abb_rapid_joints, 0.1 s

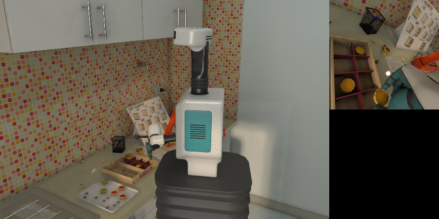R joints -20 46 107 6 -76 84, 328 -514 80, 0 1 -100, 42 -91 -1, 18, tips 15 23 124, 15 70 125, 7 43 67, -10 41 60, -22 41 55. Torso joints 438. Base. Camera -94 1020 860, 20 -94 -29, -98 -20 -2
MoveAbsJ [-19.6,45.7,106.9,6.1,-76.3,84.5], vmax, fine, tool0;
g_MoveTo 18.4;
Set_thumb [15.1,23.4,124.3];
Set_index [15.0,70.1,125.3];
Set_middle [6.6,43.5,67.2];
Set_ring [-10.3,40.7,60.0];
Set_little [-21.8,40.6,54.7];
Set_torso [438.0];
Set_base [0.0,0.0,0.0];

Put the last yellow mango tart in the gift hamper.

MoveAbsJ [-18.6,43.9,105.3,4.3,-76.1,84.3], vmax, fine, tool0;
g_MoveTo 3.6;
Set_thumb [15.8,28.1,123.8];
Set_index [16.0,65.5,124.7];
Set_middle [6.5,43.4,67.6];
Set_ring [-10.4,40.9,59.7];
Set_little [-21.3,40.3,55.1];
Set_base [0.0,0.1,0.0];
